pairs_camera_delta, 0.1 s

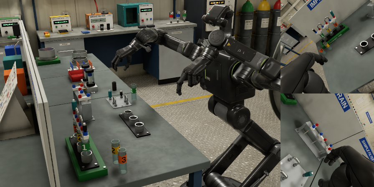R -111 -143 1777, -25 82 51, -86 6 -51, 44, tips 16 20 124, 23 78 126, 6 79 125, -10 40 64, -21 39 59. L 212 -18 1284, 3 93 36, 93 -16 33, 96, tips 15 12 123, 23 -106 124, 6 -106 125, -10 -40 66, -21 -39 59. Base. Camera 706, -3 -93 -36

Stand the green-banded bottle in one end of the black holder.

R: position x=+41 y=+20 z=+16 rotation rx=-3.6 ry=+8.5 rz=-2.4 grip=+12 thumb thumb_x=+0 thumb_y=-8 thumb_z=+0 index index_x=+0 index_y=+4 index_z=+0 middle middle_x=+1 middle_y=+4 middle_z=+0 ring ring_x=+0 ring_y=+0 ring_z=+2 little little_x=+0 little_y=+0 little_z=+1 | L: position x=+0 y=+0 z=+0 rotation rx=-0.1 ry=+0.0 rz=-0.1 thumb thumb_x=+0 thumb_y=+0 thumb_z=+0 index index_x=+0 index_y=+0 index_z=+0 middle middle_x=+0 middle_y=+0 middle_z=+0 ring ring_x=+0 ring_y=+0 ring_z=+0 little little_x=+0 little_y=+0 little_z=+0 | base forward=+0 left=+0 turn_left=+0.0
